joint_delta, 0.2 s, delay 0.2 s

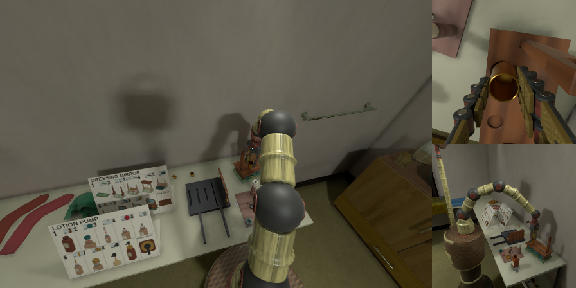R joints 43 33 29 72 1 47 42, 524 -451 168, 0 2 -100, 100 7 0, 36. Torso joints 318. Base. Head -33 43. Camera 48 140 1016, 61 -40 -69, -55 -84 0

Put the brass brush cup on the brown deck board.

R504513504494500489496464 B500500500
